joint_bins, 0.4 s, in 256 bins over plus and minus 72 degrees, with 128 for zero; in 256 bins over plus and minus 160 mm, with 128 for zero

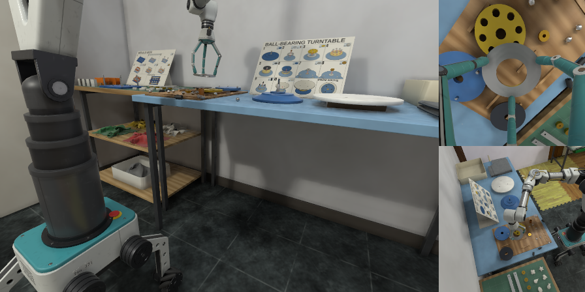R joints 108 15 -100 72 108 -90 -46, 681 -27 882, -13 0 -99, -20 98 3, 98, tips 0 -54 199, 48 28 199, -49 28 199. Torso joints 247. Base. Camera -245 -678 879, 81 49 -33, 52 -85 2

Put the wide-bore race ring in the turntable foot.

132 155 125 150 124 129 122 121 128 128 128 128 128 128 128 128 128 128 128 128 128
